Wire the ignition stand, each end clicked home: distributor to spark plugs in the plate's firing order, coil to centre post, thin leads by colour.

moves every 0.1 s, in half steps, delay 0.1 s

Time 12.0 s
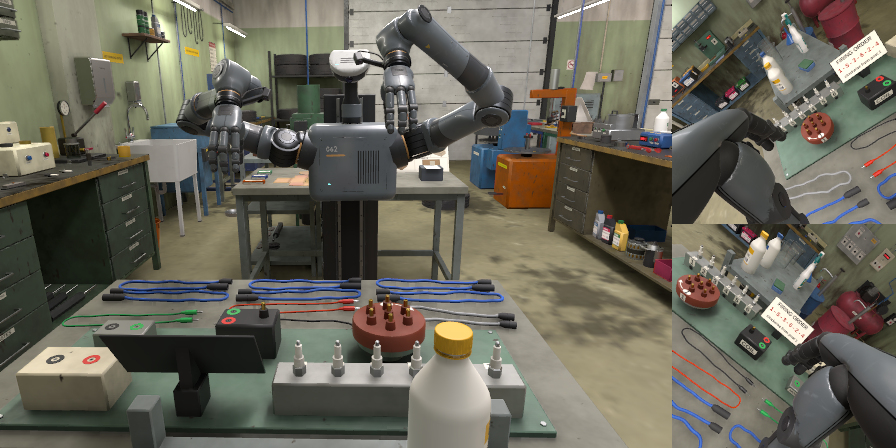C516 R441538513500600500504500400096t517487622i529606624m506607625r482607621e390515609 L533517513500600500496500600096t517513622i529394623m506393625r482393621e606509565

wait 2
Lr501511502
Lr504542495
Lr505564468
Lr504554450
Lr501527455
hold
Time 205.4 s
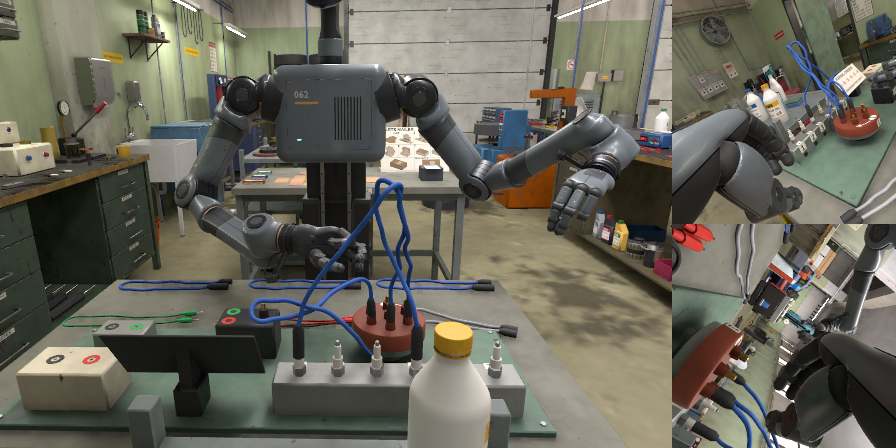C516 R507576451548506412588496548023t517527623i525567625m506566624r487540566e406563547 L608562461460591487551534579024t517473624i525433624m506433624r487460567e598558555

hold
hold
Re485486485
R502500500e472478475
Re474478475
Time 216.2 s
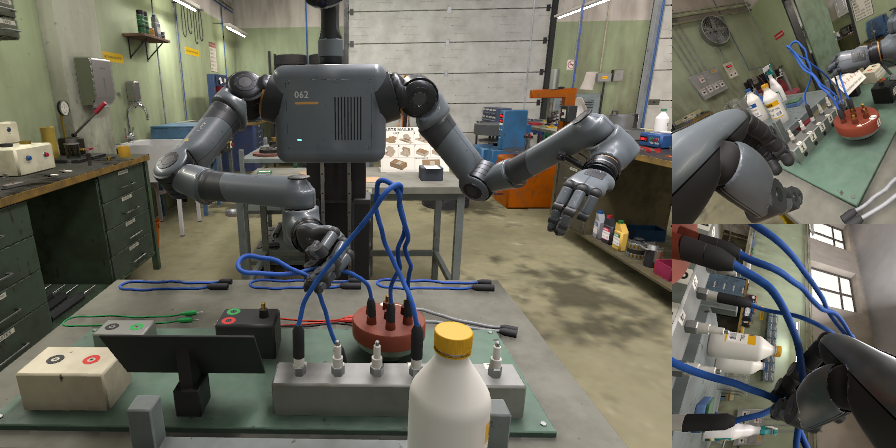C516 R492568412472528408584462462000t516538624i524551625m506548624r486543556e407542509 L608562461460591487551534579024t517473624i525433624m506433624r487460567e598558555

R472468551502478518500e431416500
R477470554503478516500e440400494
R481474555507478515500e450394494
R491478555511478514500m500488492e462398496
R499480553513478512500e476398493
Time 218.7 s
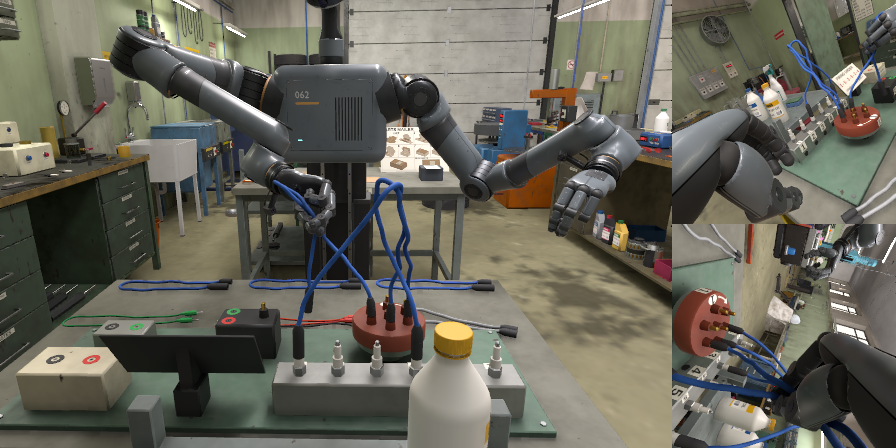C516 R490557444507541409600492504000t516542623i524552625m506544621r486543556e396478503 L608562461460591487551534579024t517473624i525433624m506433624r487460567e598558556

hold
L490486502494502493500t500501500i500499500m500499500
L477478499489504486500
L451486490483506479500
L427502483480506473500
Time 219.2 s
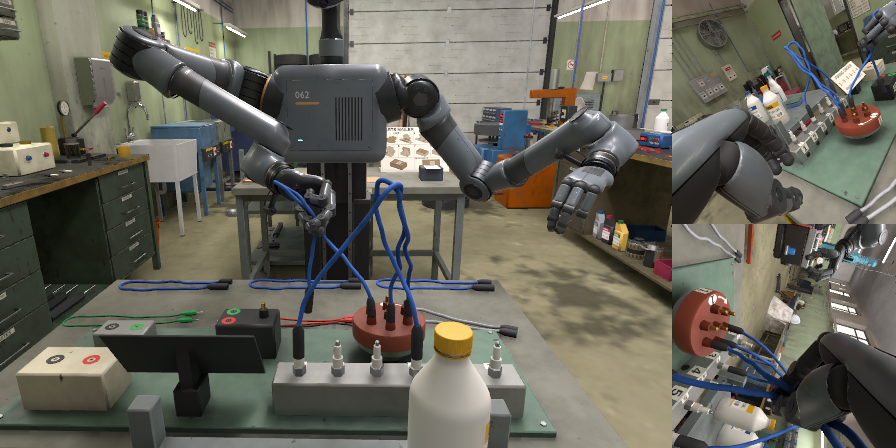C516 R490557444507541409600492504000t516542623i524552625m506544621r486543556e396478503 L607560460465592484554534577025t517474624i525433624m506433624r487460567e598558556

L409516476478506474500
L399524474477508478500
L396530473479508480500
L397532475480506482500
L395532479478508482500e450522515
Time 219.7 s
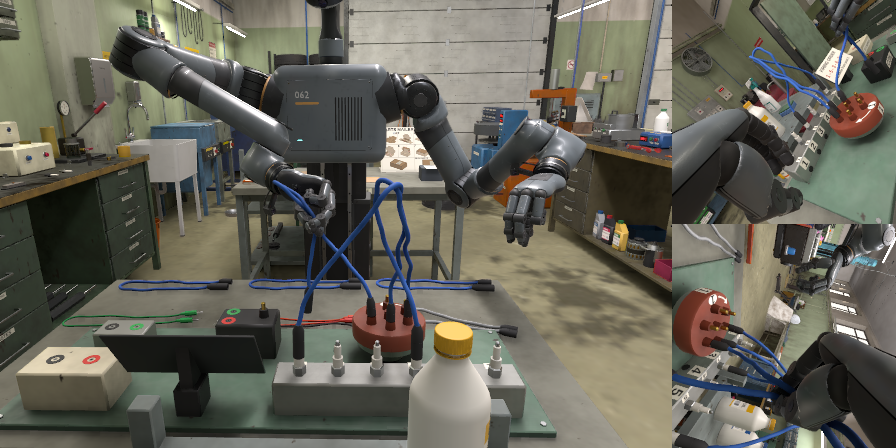C516 R490557444507541409600492504000t516542623i524552625m506544621r486543556e396478503 L584566452484593468566534566026t517474624i525432624m506432624r487460567e589564561

L393532486478508482500
L392530492478508482500
L391530498476510481500
L393530504473512479500
L392528510473512479500e446510536
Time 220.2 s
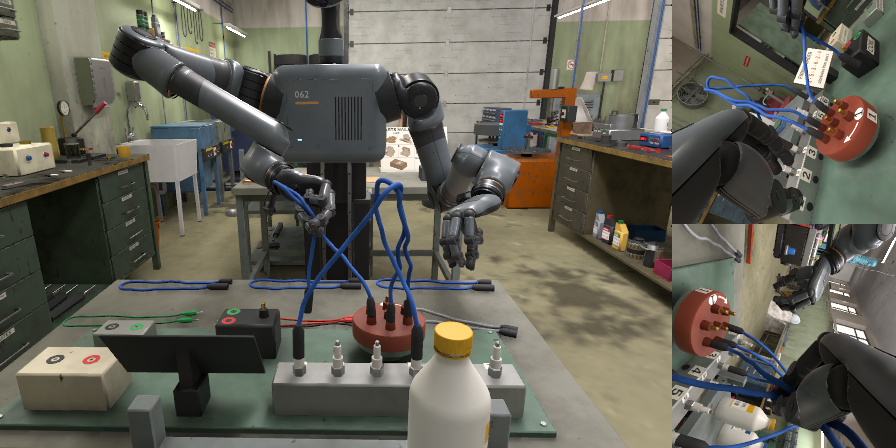C516 R490557444507541409600492504000t516542623i524552625m506544621r486543556e396478503 L556575447496587450577534554026t517474624i525432624m506432624r487460567e576568566

L392526519472510481500e447504542
L393524524472512481500e474496544
L394524532471512479500e485490544
L397524536470512482500e490488541
L402522539468512484500e493488536
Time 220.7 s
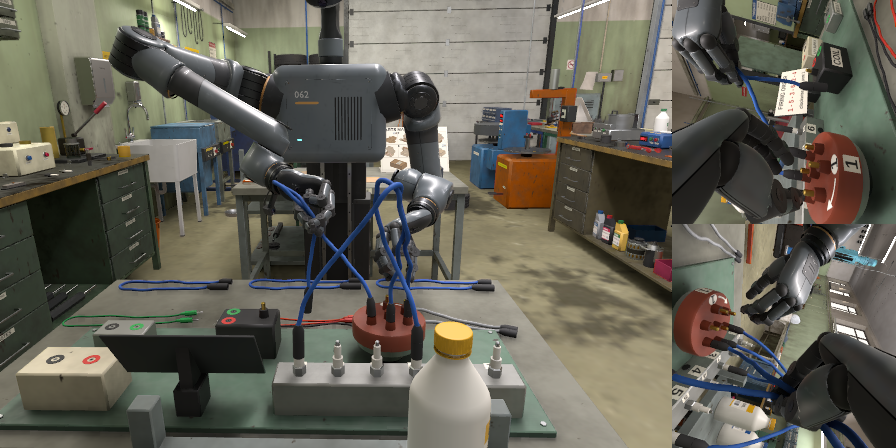C516 R490557444507541409600492504000t516542623i524552625m506544621r486543556e396478503 L528582451504571430588530536026t517474624i525432624m506432624r487460567e566569577

L406522540468514482500e490490533
L415518534468514482500e479494527
L424516528468512484500e477496519
L437516519469512486500e485498507
L447516509467514487500e493502495
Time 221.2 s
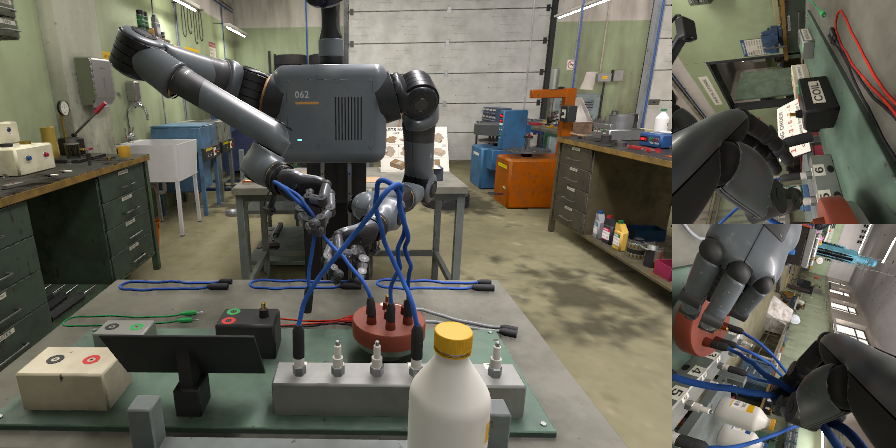C516 R490557444507541409600492504000t516542623i524552625m506544621r486543556e396478503 L504587459505547412596524517026t517474624i525432624m506432624r487460567e561566585

L459514500467512487500e503508483
L468512492467512489500e509510474
L477510488474510493500
L490506484485506495500
L496504489493502497500
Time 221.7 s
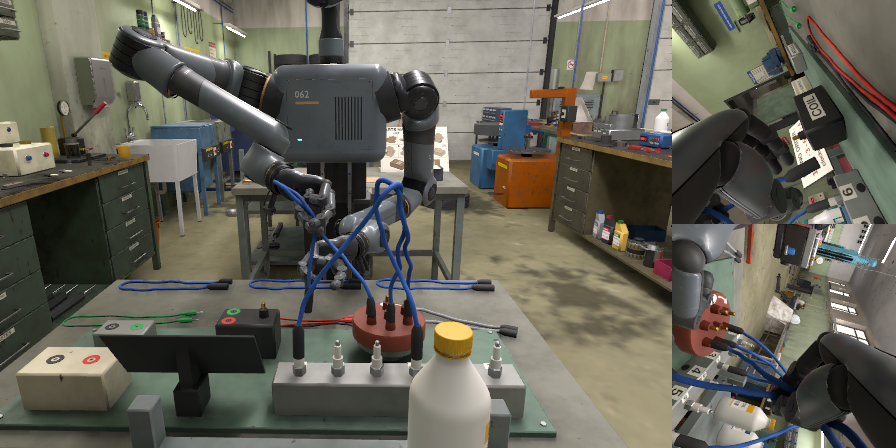C516 R490557444507541409600492504000t516542623i524552625m506544621r486543556e396478503 L493590458498519402599516501026t517474624i525432624m506432624r487460567e561568581

hold
hold
hold
hold
hold
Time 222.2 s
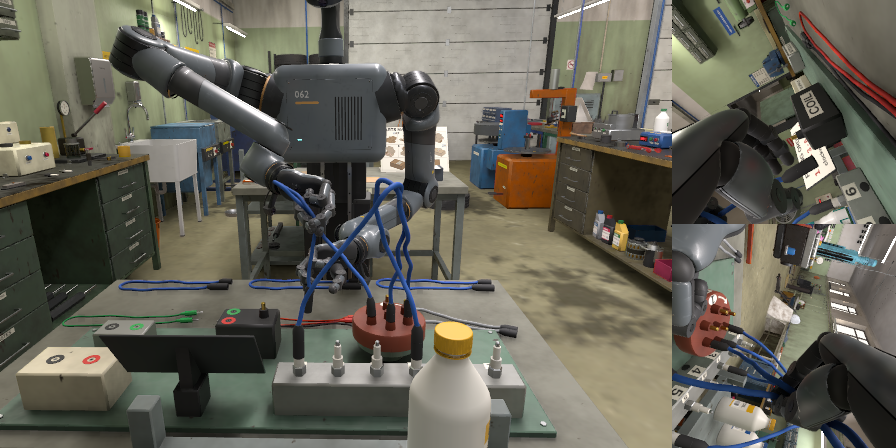C516 R490557444507541409600492504000t516542623i524552625m506544621r486543556e396478503 L493591456497516401599515500026t517474624i525432624m506432624r487460567e561569579

L495498505
hold
L497498505
hold
hold
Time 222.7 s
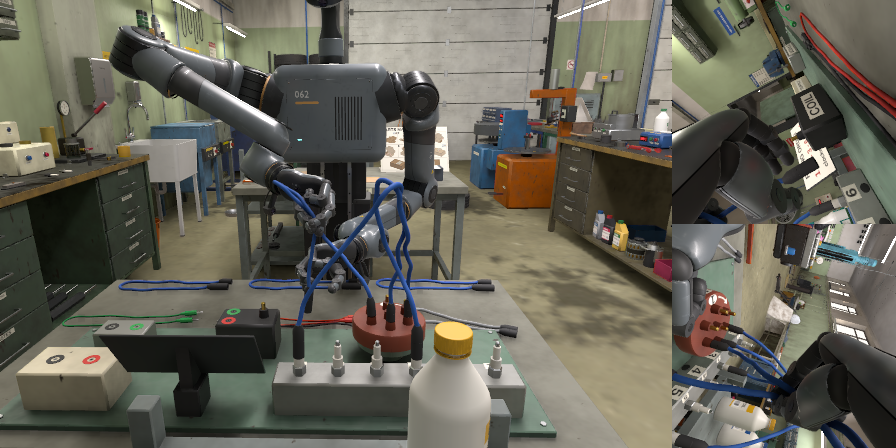C516 R490557444507541409600492504000t516542623i524552625m506544621r486543556e396478503 L493591457497516401599515500026t517474624i525432624m506432624r487460567e561569579

hold
hold
hold
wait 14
L476496485500504500500
L458496466498508500500
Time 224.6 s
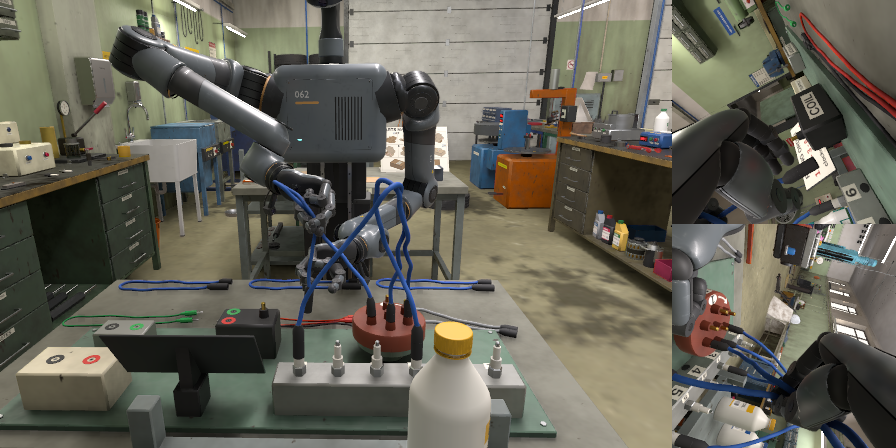C516 R490557444507541409600492504000t516542623i524552625m506544621r486543556e396478503 L493591457497516401599515500026t517474624i525432624m506432624r487460567e561569579

L468498462
L485504468
L496502478
L498500490
L499498496
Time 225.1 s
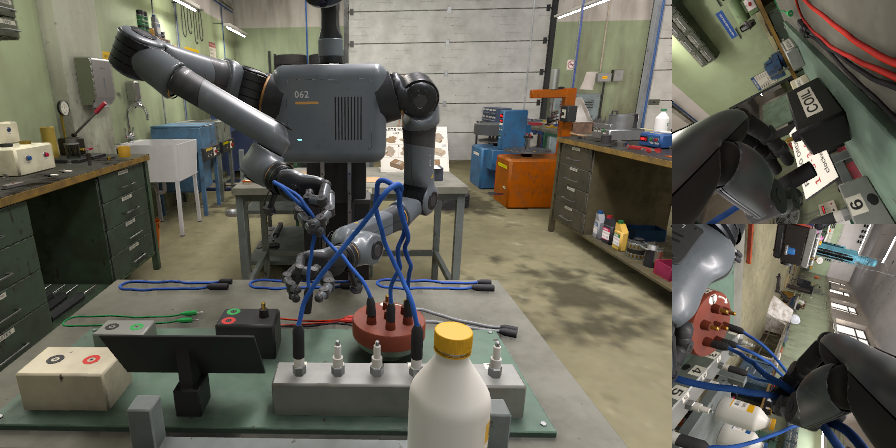C516 R490557444507541409600492504000t516542623i524552625m506544621r486543556e396478503 L487591448494516401599515496026t517474624i525432624m506432624r487460567e559572568

hold
hold
L497498505
hold
hold
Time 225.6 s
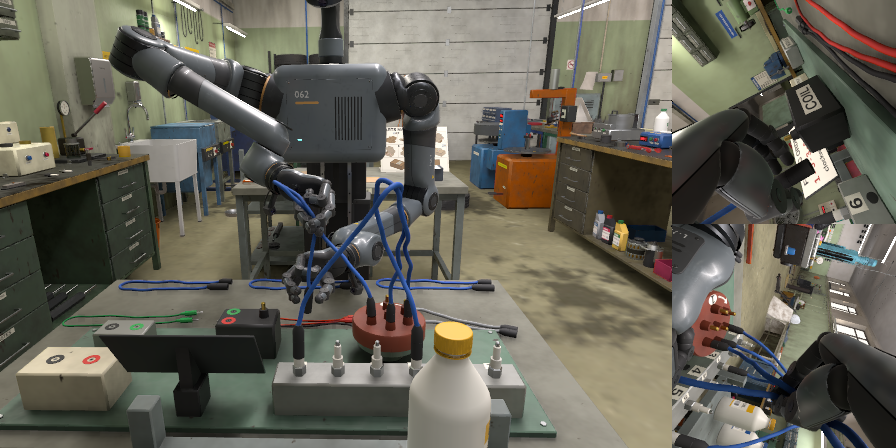C516 R490557444507541409600492504000t516542623i524552625m506544621r486543556e396478503 L487591447494516401599515496026t517474624i525432624m506432624r487460567e559572567

hold
hold
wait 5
Lt500494500i500504500m500504500
hold
Lt500494500i500504500m500504500
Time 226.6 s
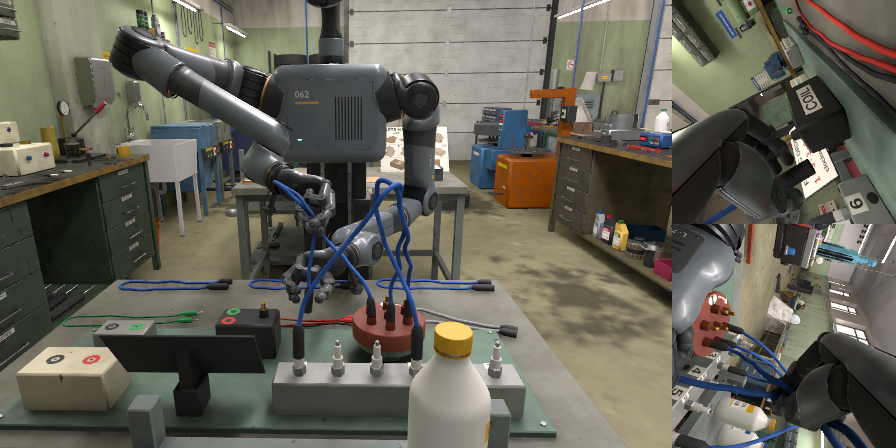C516 R490557444507541409600492504000t516542623i524552625m506544621r486543556e396478503 L487591447494516401599515496024t517474624i525433624m506433624r487460567e559572567

Lt500495500i500504500m500505500
Lt500495500i500504500
Lt500500499i500505500m500505500
Lt501489496i500504498m500504498r500500499
Lt503475490i499510496m500509495r500500497
